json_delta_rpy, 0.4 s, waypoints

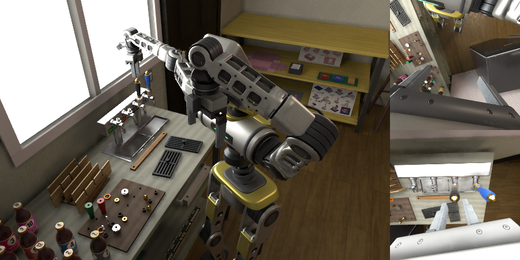R 69 -775 383, 0 0 -100, -75 -66 0, 34. L 280 136 643, 0 0 -100, 0 100 0, 110. Base. Camera 665 661 1124, -45 -67 -59, -82 57 -1

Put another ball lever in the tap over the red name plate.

{"right": {"position": {"x": 10.3, "y": 12.5, "z": 12.8}, "rotation": {"roll": 0.0, "pitch": -0.1, "yaw": 0.3}}, "left": {"position": {"x": 0.0, "y": 0.1, "z": -0.1}}}
